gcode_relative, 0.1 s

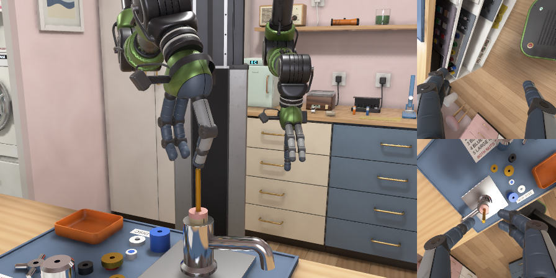R 666 -10 214, 0 0 -100, -80 -59 0, 40, tips 0 -29 145, 12 28 147, -12 28 147. L 254 220 84, 44 0 -90, -90 0 -44, 126, tips 0 75 145, 12 -74 147, -12 -74 147. Base. Camera 1268 41 375, -97 -3 -22, -3 100 0

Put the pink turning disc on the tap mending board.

T1 G91 G1 X0.2 Y0.9 Z0.0 A-0.1 B-0.1 C0.1 S40.1
